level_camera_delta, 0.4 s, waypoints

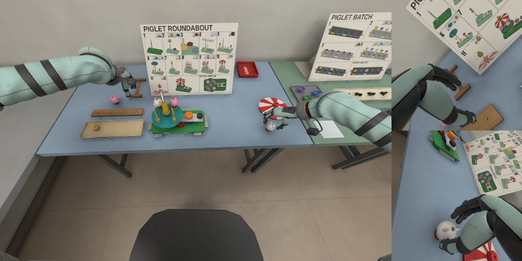R 317 475 337, 2 100 3, -78 -1 63, 39, tips 13 13 104, 20 64 105, 6 65 106. L -266 396 448, -1 100 1, 5 1 -100, 51, tips 12 -7 105, 20 -71 105, 6 -71 106. Base. Head 1 46. Camera 517, 0 84 54, 100 0 0

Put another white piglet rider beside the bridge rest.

R499468498500500500511t500496500i500507500m500507499 L581472468499506499499t500500500i500500500m500500500 B500500500
